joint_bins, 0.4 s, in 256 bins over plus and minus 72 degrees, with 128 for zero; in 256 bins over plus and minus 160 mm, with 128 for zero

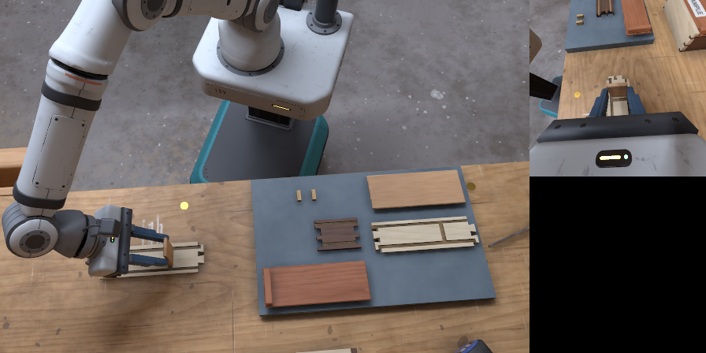R joints 13 42 85 36 83 42, 605 11 75, -24 65 -72, 94 35 0, 34. Torso joints 465. Camera 745 256 869, -39 -13 -91, -30 95 0

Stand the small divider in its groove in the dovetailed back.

129 130 127 128 128 127 55 128
